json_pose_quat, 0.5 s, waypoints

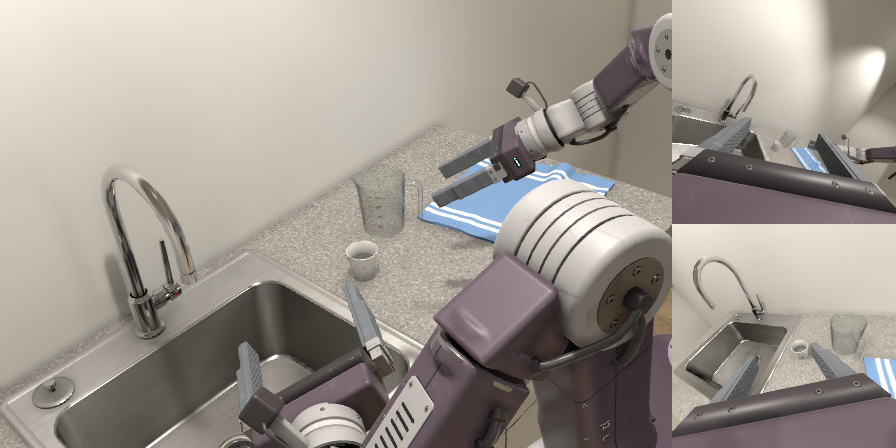R 541 -239 218, 70 50 -51, 54 -84 -8, 89. L 335 244 368, 82 -56 -7, -50 -78 38, 110. Camera -126 586 874, 62 -54 -56, -71 -70 -10
{"right": {"position": [0.541, -0.239, 0.218], "rotation": [0.173, -0.840, -0.225, -0.462], "gripper": 0.089}, "left": {"position": [0.335, 0.244, 0.368], "rotation": [0.325, 0.728, -0.076, 0.599], "gripper": 0.110}}

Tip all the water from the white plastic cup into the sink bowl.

{"right": {"position": [0.638, -0.198, 0.097], "rotation": [0.054, -0.924, -0.153, -0.347]}, "left": {"position": [0.337, 0.244, 0.368], "rotation": [0.326, 0.727, -0.076, 0.599]}}
